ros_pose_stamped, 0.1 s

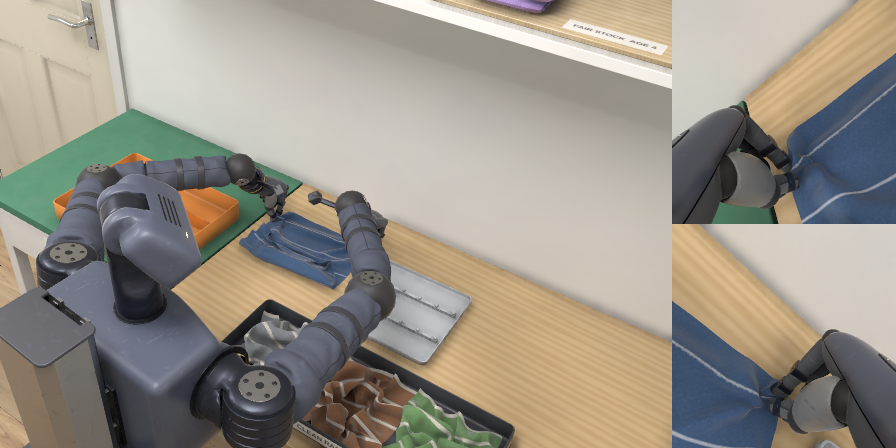R 730 44 16, 2 1 -100, 98 17 2, 0, tips 14 39 125, 17 51 126, 6 44 66, -9 40 59, -21 40 53. L 680 277 16, 2 0 -100, -100 -3 -2, 0, tips 15 -39 125, 16 -53 126, 7 -44 71, -10 -40 63, -21 -39 57. Camera -437 -707 1183, 64 45 -62, 61 -79 5
right_pose: {position: {x: 0.7302, y: 0.0441, z: 0.0157}, orientation: {x: 0.643, y: 0.766, z: 0.009, w: 0.006}}
right_gripper: {position: 0.0000}
right_thumb: {thumb_x: 0.0143, thumb_y: 0.0388, thumb_z: 0.1248}
right_index: {index_x: 0.0166, index_y: 0.0513, index_z: 0.1256}
right_middle: {middle_x: 0.0063, middle_y: 0.0435, middle_z: 0.0664}
right_ring: {ring_x: -0.0095, ring_y: 0.0402, ring_z: 0.0591}
right_little: {little_x: -0.0212, little_y: 0.0401, little_z: 0.0534}
left_pose: {position: {x: 0.6804, y: 0.2768, z: 0.0159}, orientation: {x: -0.719, y: 0.695, z: -0.009, w: 0.006}}
left_gripper: {position: 0.0000}
left_thumb: {thumb_x: 0.0146, thumb_y: -0.0390, thumb_z: 0.1250}
left_index: {index_x: 0.0163, index_y: -0.0529, index_z: 0.1260}
left_middle: {middle_x: 0.0065, middle_y: -0.0438, middle_z: 0.0709}
left_ring: {ring_x: -0.0099, ring_y: -0.0401, ring_z: 0.0630}
left_little: {little_x: -0.0209, little_y: -0.0393, little_z: 0.0566}

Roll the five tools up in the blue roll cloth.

right_pose: {position: {x: 0.7299, y: 0.0432, z: 0.0180}, orientation: {x: 0.643, y: 0.766, z: 0.009, w: 0.006}}
right_thumb: {thumb_x: 0.0192, thumb_y: 0.0728, thumb_z: 0.1080}
right_index: {index_x: 0.0240, index_y: 0.0177, index_z: 0.1067}
right_middle: {middle_x: 0.0063, middle_y: 0.0435, middle_z: 0.0644}
right_ring: {ring_x: -0.0096, ring_y: 0.0408, ring_z: 0.0579}
right_little: {little_x: -0.0211, little_y: 0.0409, little_z: 0.0521}
left_pose: {position: {x: 0.6801, y: 0.2764, z: 0.0172}, orientation: {x: -0.718, y: 0.696, z: -0.009, w: 0.006}}
left_gripper: {position: 0.0004}
left_thumb: {thumb_x: 0.0195, thumb_y: -0.0727, thumb_z: 0.1077}
left_index: {index_x: 0.0233, index_y: -0.0181, index_z: 0.1071}
left_middle: {middle_x: 0.0066, middle_y: -0.0439, middle_z: 0.0679}
left_ring: {ring_x: -0.0100, ring_y: -0.0402, ring_z: 0.0602}
left_little: {little_x: -0.0200, little_y: -0.0393, little_z: 0.0550}
